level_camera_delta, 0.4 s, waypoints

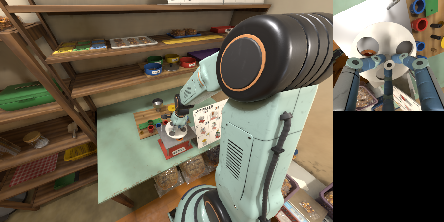R 62 559 436, -7 98 19, 46 -14 88, 16, tips 0 -16 146, 13 8 146, -15 8 147. Base. Head -24 44. Camera 1576, 0 70 72, 100 0 0

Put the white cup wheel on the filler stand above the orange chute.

R500501500500500500510t500491500i507504500m493504500 B500500500 E501500
